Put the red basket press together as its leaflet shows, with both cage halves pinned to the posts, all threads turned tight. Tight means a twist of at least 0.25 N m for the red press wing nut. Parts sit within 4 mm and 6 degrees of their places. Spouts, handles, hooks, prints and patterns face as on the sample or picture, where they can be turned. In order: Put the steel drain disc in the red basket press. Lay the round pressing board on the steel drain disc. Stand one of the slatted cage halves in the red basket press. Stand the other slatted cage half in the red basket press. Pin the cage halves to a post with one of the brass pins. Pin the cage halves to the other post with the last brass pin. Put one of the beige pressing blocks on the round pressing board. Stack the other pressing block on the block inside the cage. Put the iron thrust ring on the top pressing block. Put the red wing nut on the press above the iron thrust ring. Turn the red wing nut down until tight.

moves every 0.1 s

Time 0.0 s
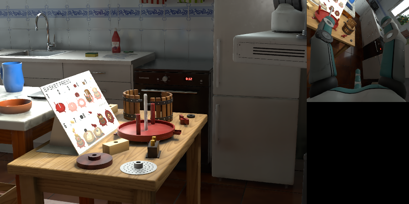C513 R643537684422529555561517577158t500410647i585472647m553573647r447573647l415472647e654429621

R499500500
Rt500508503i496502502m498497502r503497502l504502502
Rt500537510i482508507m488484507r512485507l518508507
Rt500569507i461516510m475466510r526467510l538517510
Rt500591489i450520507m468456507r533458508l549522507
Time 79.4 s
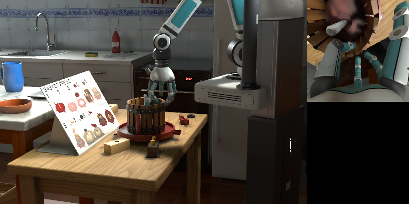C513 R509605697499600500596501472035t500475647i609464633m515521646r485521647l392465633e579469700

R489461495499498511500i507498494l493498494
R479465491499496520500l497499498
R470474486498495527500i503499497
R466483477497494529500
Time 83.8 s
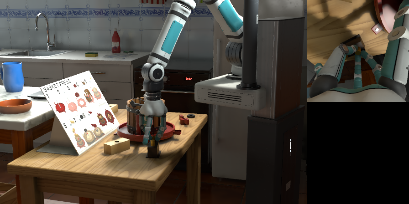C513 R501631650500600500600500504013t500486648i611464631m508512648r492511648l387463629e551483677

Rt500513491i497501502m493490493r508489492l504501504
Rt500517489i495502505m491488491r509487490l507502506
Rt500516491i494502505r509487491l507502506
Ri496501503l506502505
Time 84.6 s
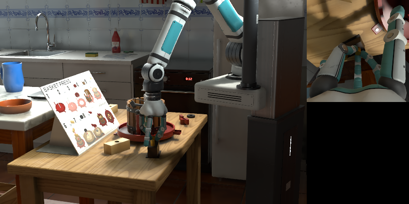C513 R501631650500600500600500504011t500487646i600467640m508511646r492511647l400467640e551483677

hold
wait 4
R501497501
R501493501
R501485501
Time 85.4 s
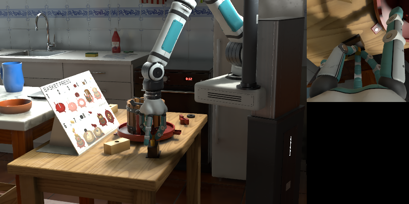C513 R501629651500600500600500504011t500487646i600468640m508511646r492511647l400467640e552483678

R501475500
R500463501500501500500
R499452503500502500500
R494447510500505500500t500512493m494492494
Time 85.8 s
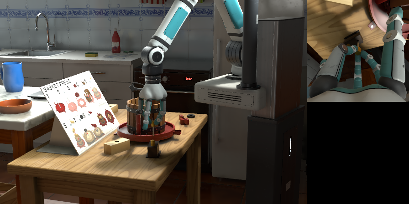C513 R500615651500600500600500503011t500487646i600468640m508511646r492511647l400467640e561476683

R487449521500511500500t500513492m493491494r507489493
R479456532500517499500t500515491m492490493r508488492
R474463540500520499500t500516490m492489492r509487491
R473471542501521500500
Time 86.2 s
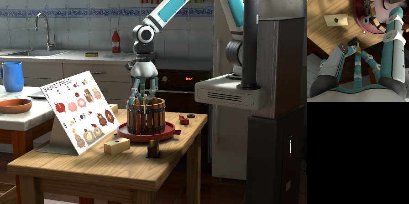C513 R491594665500600499597500477010t500487646i600468640m508511646r492510647l400467640e569472691

R474479540501520500500
R481491531501515500500
R490506518500508500500
R497511507
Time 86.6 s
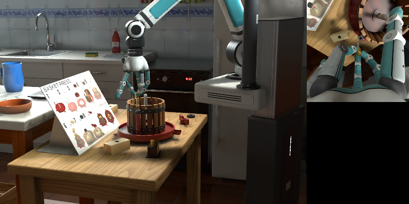C513 R484592676501600500592499460010t500487646i600468640m508511646r492510647l400467640e566473695

R500507502501501501500t500510494m494492495r506491494
hold
hold
Rt500511494
hold
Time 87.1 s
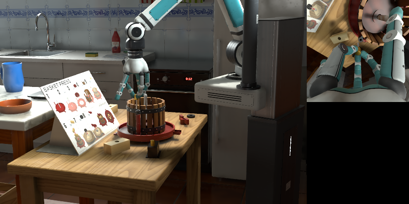C513 R483594676500600500591500459011t500487646i600468640m508511646r492510647l400467640e566473694

hold
R503499504499500500500
R504500508498500500500
R504502508
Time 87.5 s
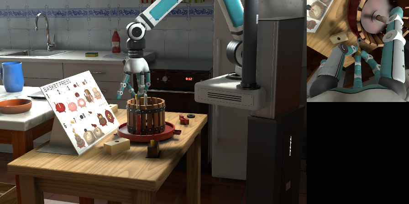C513 R484594678500600499591500459011t500487646i600468640m508511646r492510647l400467640e566473695

R503503506
R502502503
hold
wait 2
R502500500
